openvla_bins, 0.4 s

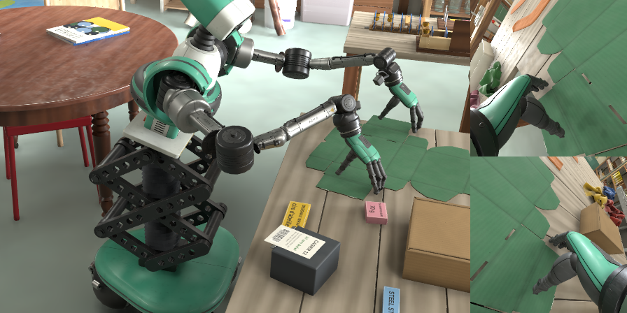R 342 63 1764, -19 87 45, 87 37 -33, 96, tips 15 -12 123, 21 106 124, 4 106 125, -13 107 122, -28 104 102. L 535 -111 2088, -12 79 60, -87 -37 32, 96, tips 15 12 123, 21 -106 124, 4 -106 125, -12 -107 122, -28 -104 102. Base. Camera 1710, 3 -88 -48

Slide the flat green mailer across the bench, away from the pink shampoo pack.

129 128 128 128 128 128 255 128 128 128 128 128 128 128 128 128 128 128 128 128 128 128 128 129 129 128 128 128 255 128 128 128 128 128 128 128 128 128 128 128 128 128 128 128 128 128 128
